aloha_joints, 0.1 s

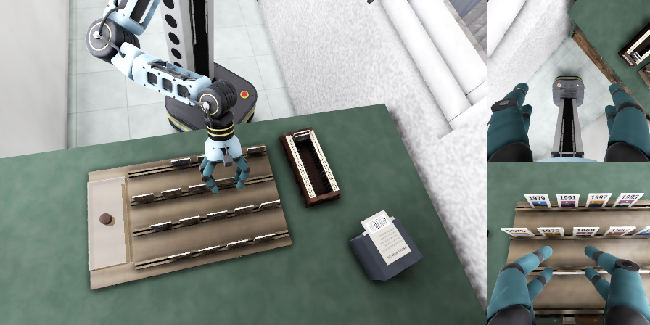R joints -18 56 21 108 33 -76 140, 447 -563 80, 41 -41 -82, -70 -71 0, 45, tips 19 -31 131, 19 30 131, -19 32 131, -19 -32 131. L joints 120 6 -99 64 -61 98 -32, 494 -4 336, 0 0 -100, 0 -100 0, 112, tips 19 66 131, 19 -66 131, -19 -66 131, -19 66 131. Torso joints 678. Base. Camera 556 -771 759, -14 38 -92, 84 54 10
[2.094, 0.106, -1.735, 1.121, -1.058, 1.707, -0.564, 1.00, 0.019, 0.066, 0.131, 0.019, -0.066, 0.131, -0.019, -0.066, 0.131, -0.019, 0.066, 0.131, -0.308, 0.977, 0.373, 1.893, 0.570, -1.335, 2.438, 0.41, 0.019, -0.031, 0.131, 0.019, 0.030, 0.131, -0.019, 0.032, 0.131, -0.019, -0.032, 0.131, 0.678, 0.000, 0.000, 0.000]

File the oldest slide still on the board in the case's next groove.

[2.094, 0.107, -1.735, 1.122, -1.058, 1.707, -0.564, 1.00, 0.019, 0.066, 0.131, 0.019, -0.066, 0.131, -0.019, -0.066, 0.131, -0.019, 0.066, 0.131, -0.276, 1.029, 0.404, 1.939, 0.627, -1.426, 2.451, 0.41, 0.019, -0.031, 0.131, 0.019, 0.031, 0.131, -0.019, 0.029, 0.131, -0.019, -0.030, 0.131, 0.678, 0.000, 0.000, 0.000]
